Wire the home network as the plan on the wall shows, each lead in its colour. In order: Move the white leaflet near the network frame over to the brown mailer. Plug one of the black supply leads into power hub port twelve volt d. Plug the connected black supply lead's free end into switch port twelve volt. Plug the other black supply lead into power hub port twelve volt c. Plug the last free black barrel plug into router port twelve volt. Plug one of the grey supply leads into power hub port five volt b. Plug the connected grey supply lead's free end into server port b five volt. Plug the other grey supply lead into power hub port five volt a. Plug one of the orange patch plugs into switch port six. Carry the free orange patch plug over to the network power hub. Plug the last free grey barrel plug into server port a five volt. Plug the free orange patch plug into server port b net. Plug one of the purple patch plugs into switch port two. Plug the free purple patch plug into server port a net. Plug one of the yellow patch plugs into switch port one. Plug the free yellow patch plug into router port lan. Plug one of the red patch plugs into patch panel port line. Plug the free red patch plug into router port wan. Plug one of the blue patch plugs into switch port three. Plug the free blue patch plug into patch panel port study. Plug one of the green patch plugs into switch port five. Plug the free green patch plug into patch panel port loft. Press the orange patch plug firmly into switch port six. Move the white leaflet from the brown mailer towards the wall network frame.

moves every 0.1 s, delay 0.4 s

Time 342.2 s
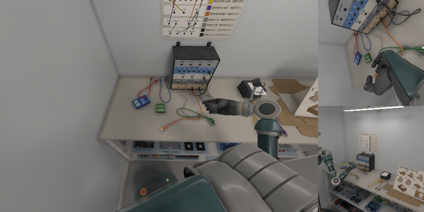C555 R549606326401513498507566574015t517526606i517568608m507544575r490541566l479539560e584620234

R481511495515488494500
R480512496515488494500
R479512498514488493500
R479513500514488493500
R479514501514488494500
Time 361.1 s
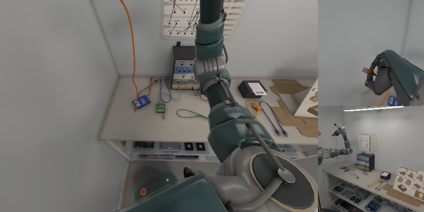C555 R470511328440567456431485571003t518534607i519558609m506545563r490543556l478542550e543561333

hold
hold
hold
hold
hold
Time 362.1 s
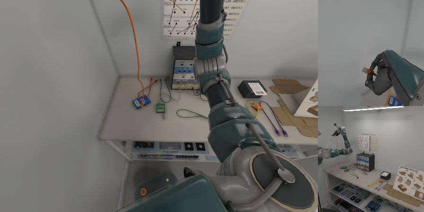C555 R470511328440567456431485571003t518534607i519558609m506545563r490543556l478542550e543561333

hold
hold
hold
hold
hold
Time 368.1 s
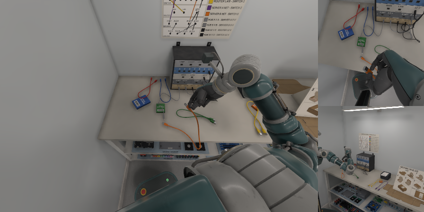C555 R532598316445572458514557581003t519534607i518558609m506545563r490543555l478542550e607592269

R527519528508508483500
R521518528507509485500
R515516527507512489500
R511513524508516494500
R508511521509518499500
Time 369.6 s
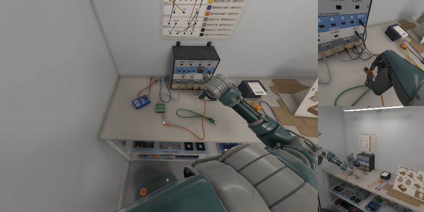C555 R561624353475595520584511553003t519534607i518557609m506545562r490543555l478542550e606594268

R499512523509517498500
R499511522509517498500
R499509518509517497500
R500507515508515497500e479510514
R503509518505509498500
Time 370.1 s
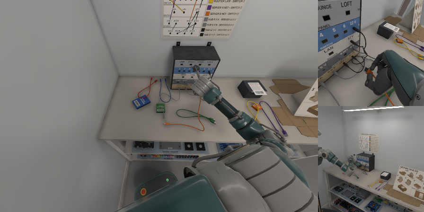C555 R562630367487590541597503525003t519533607i518557608m506545563r490543555l478542550e597603277

R506511524
R508512525
R508510522500499500500t500512493i502489493
R507507516t501514492i503487492
R505505511t501515491i503486491
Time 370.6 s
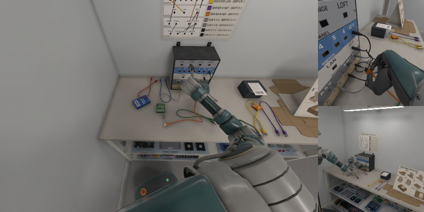C555 R563636378501585553600498502003t518533607i518557608m506545563r490543555l478542550e585610285

Rt500511494i502490494m500500499
Rt500510495i502491495
hold
R500499499m500500501
hold
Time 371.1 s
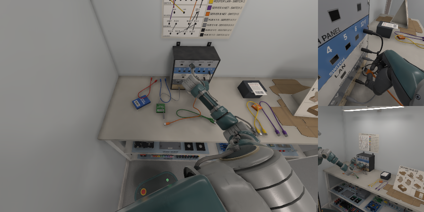C555 R567640388500585553600498503003t519533607i518557608m506545563r490543555l478542550e582610289

hold
R500499500
hold
hold
hold
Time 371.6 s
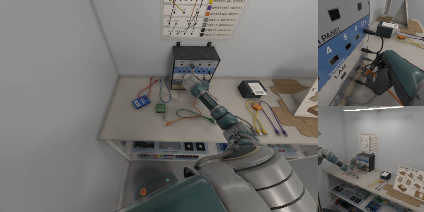C555 R567640388500585553600498503003t518533607i519557608m506545563r490543555l478542550e582610289

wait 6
R496496503500495500500
R493495506501491500500
R494495505501493500500
Rt501512493i502489493
Rt501514492i502487492
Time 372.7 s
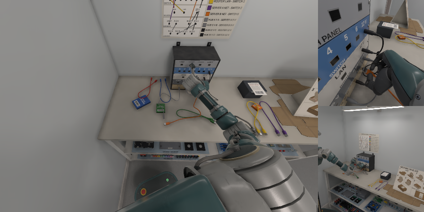C555 R567640388500585553600498503003t518533607i519557608m506545563r490543555l478542550e582610289

Rt501516491i502486491
Rt501517490i501484490
Rt502519488i502483488
Rt503520487i503481487
R499500500
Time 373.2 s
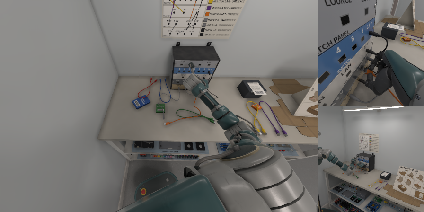C555 R565639390496584554599498511003t518534607i521557608m506545563r490543555l478542550e583609290

R499500502499501501500
R498501503499503501500
R498501504499503501500
R499500505
R500500505
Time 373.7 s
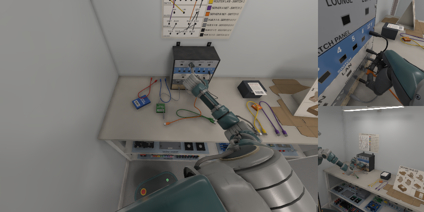C555 R565639390496584554599498511003t517534607i519557609m506545563r490543555l478542550e583609290

R499501505499500500500
R499499505
R499497505
hold
hold
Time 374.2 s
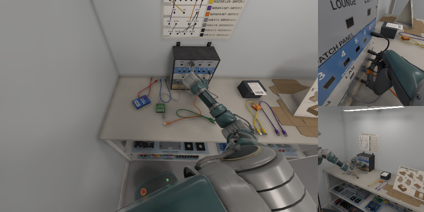C555 R565638392497584554600499507003t517534607i519557609m506545563r490543555l478542550e580610292

hold
hold
hold
hold
hold
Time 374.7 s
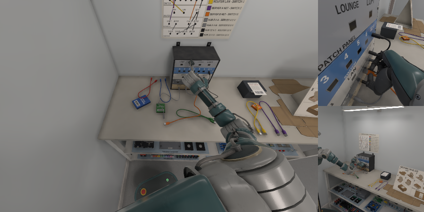C555 R565638393497584554600499506003t516534607i519557609m506545563r490543555l478542550e580610293

R499501499e503497501
R499502496e504498499
R499503494e504499497
R498503493e503500496
Re502500498
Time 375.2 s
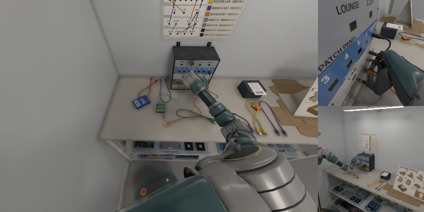C555 R565638393498584554600499506003t517534607i519557609m506545563r490543555l478542550e580610293

R499500497
Rt503519489i503483489
R500499498t502514492i502487492m500500499
Rt502511494i502490494
Ri502490494
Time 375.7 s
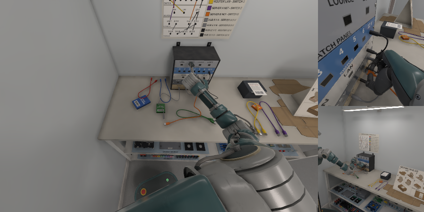C555 R565639390497585553600499507003t517534607i519557609m506545563r490543555l478542550e581609291

hold
R500499498
hold
hold
hold
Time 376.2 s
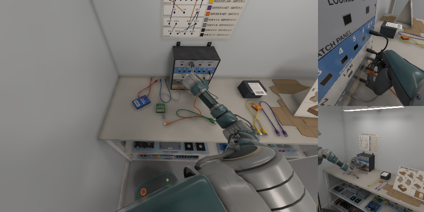C555 R565639390497585553600499507003t517534607i519557609m506545562r490543555l478542550e581609291

R499498500501495499500
R499497501502491498500
R500497501501492499500
hold
Rt501513493i502488493m500500501
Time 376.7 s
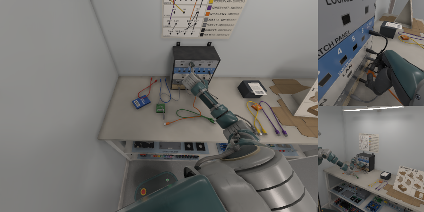C555 R565639390497585553600499508003t517533607i518557609m506545562r490543555l478542550e582609290

Rt502515492i503486492
Rt502517490i504484490
R499498501500500501500t502519489i504483488
R499497503499499503500t502521487i504481486
R499498504
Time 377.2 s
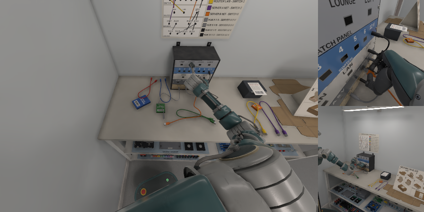C555 R565638390493584554599498516003t518533607i518557609m506545562r490543555l478542550e584608289

R500499505
R500500505499500500500
R499499505
R499498505499500500500
R499497506499500500500
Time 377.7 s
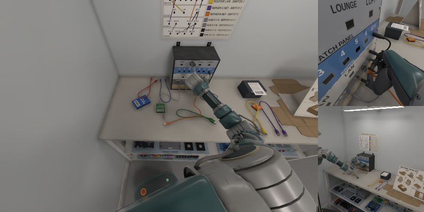C555 R565638392491584553599501516003t517534607i519557609m506545563r490543555l478542550e584608290

hold
hold
hold
R500499501
R500499498
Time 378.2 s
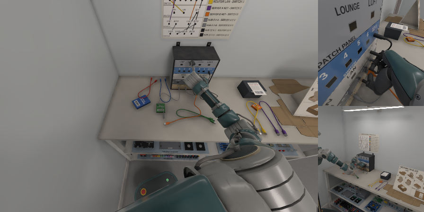C555 R565637393492584554599500514003t516534607i519557609m506545563r490543555l478542550e583608292

R499500495
R499501494
R499500495
hold
hold
R499499499
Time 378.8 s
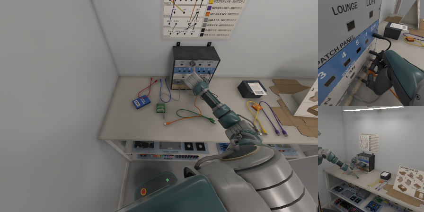C555 R565638392492584554599500514003t516534607i519557609m506545563r490543555l478542550e583608290

R499499498
R499499492
R499498484e510497492
R499497475
R499497471t503517490i503484489m500500499
R497498468t502512494i501488493
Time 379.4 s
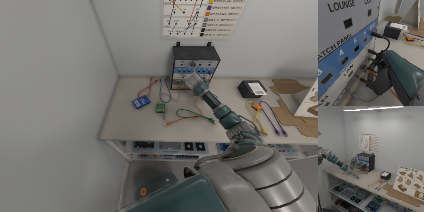C555 R565638390491584553599501515003t516534607i519557609m506545563r490543555l478542550e584608289

R493497471t502511494i502490494
R479498481501496498500e501502494
R465502491502493496500t502513493i502488493e492506503
R466512487501494497500t502511495i501490494e491509498
R476522477500496500500t502511494e497510487
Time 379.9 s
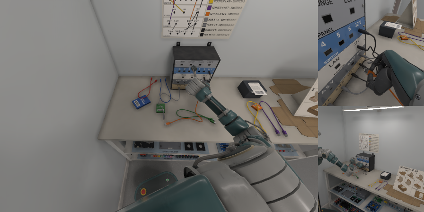C555 R564637379491585553599501515003t516534607i518557609m506545562r490543555l478542550e590608282

R488528468499498502500m500500501e504507478
R495527469498499502500
R496525481
R495522495
R495518506
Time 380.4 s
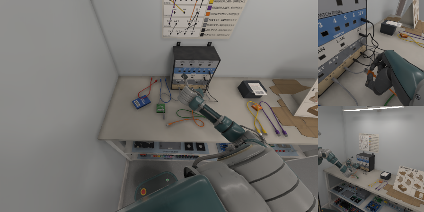C555 R552641370490584553597497523003t517534608i519557609m506545562r490543555l478542550e588611278

R497514510
R497511510
R498507507
R498504503i501489493
Rt501513494i501487492
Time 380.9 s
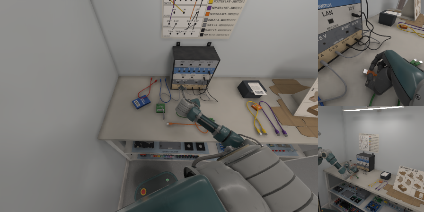C555 R549654363488585551597500524003t517534607i520557609m506545563r490543555l478542550e587615273

Rt502515492i501485490
Rt502517491i501484489
Rt502518490i502483488
Rt500509496i501491495
Rt499500500i501500500
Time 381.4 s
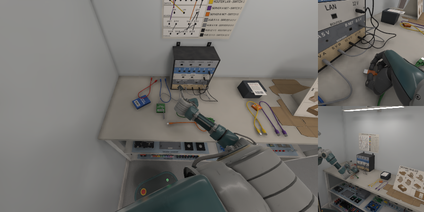C555 R548657367488585552597499524003t518534607i521557609m506545563r490543555l478542550e585616274

Rt499499500i500501500
Rt499498500i500502500
Rt500497500i500503500
Rt500496501i500503500
Rt500494501i499507499m500499505r500499502l500500503
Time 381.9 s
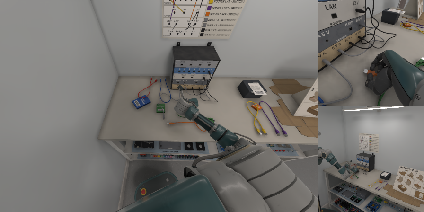C555 R548657367488585552597500524003t518534607i519557609m506545563r490543555l478542550e584616274

Rt500497499m500500506r500498506l500499503
R500499499t500500498i499503499m500500506r500498504l501498506
Ri499500500m500500505r500499506l500499503
R500493496t500501500m500499505l501498503
R501484492r500499504l501499503e510493499
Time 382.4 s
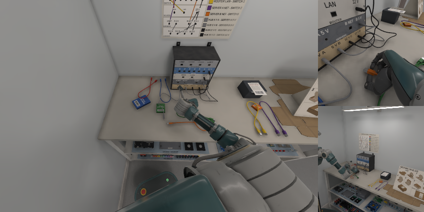C555 R548657366488585551597500524011t517528608i519563609m506545564r490543556l478542551e584616274

R502477488r500500502
R503475487m500500501r500500502
R501481490l500500501
R500490495
hold
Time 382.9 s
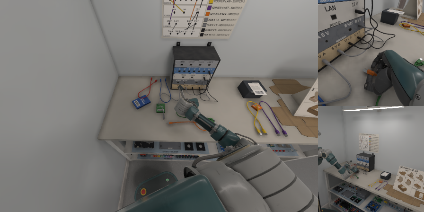C555 R548655365488585551597500524012t518528606i518566608m506544573r490540564l479539557e586615274

hold
hold
hold
hold
R499499500
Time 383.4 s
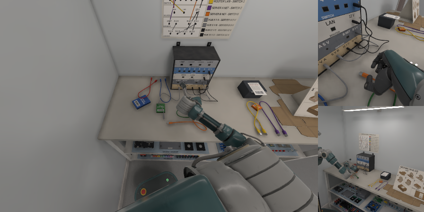C555 R549647362488585551597500524012t518528607i518566608m506544574r490540566l479539559e589613273

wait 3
R500490498
R500482498
R499484499
R499493499
hold
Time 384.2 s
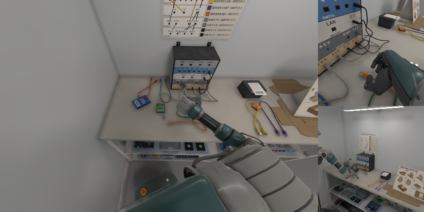C555 R549647362488585551597500524012t518528607i518566608m506544574r490540566l479539559e589613273

hold
hold
Rt500497504i499504505
Rt500487514i497516515
Rt500475517i497530515
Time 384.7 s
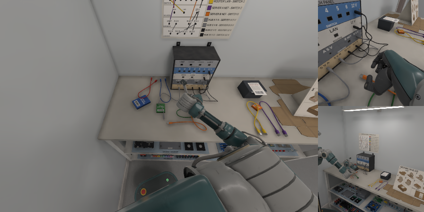C555 R549642362488585551597500524012t518528607i518566608m506544574r490540566l479539559e589612274

Rt498468511i499532507
Rt499474503
Rt498486499i501509499
Rt499494499
hold
Rt499503501i500496501
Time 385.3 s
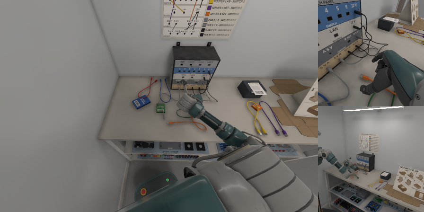C555 R549642362488585551597500524060t517497625i515601624m506544574r490540566l479539559e589612274

R498501495503502499500t500510502i500489502
R496503488507504498500t500515501i500487501e499504493
R493505482510506497500t500512500i500487500e497507489
R493505480511507496500t500509499i500488500
R494503485508505497500t500510500i500487500
